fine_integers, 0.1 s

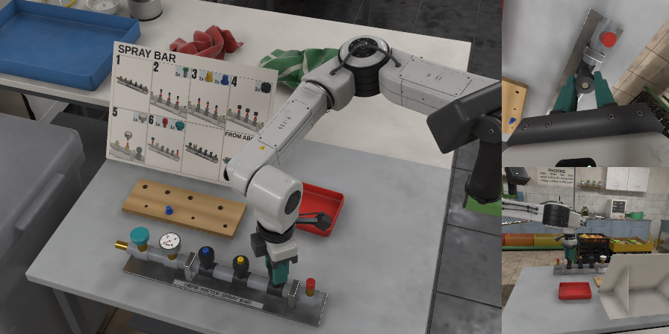R 752 171 104, 0 0 -100, -62 78 0, 31. Base. Camera 538 836 1102, 25 -65 -71, -94 -33 -3
75226,17148,10385,-10347,29647,53,3098,0,0,0

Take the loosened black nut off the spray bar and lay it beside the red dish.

75247,17155,10994,-10296,29667,44,1998,13,-3,-1
